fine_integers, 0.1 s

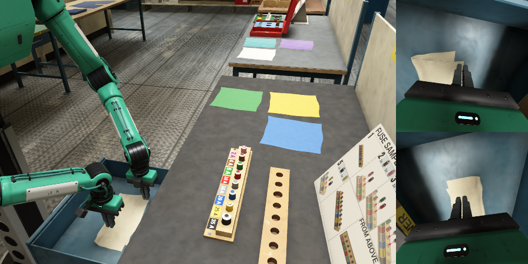R 436 -87 750, 0 0 -100, -100 -3 0, 4. L 467 116 697, 5 0 -100, 100 1 5, 3. Base. Camera 947 -658 1555, -26 80 -54, 96 29 -3
43641,-8733,75027,-22502,21893,77,400,46732,11595,69666,21904,22066,514,348,0,0,0

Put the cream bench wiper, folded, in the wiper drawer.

43040,-9669,76342,-22518,21901,94,700,47365,11811,68826,21834,21989,650,674,-8,-15,-2
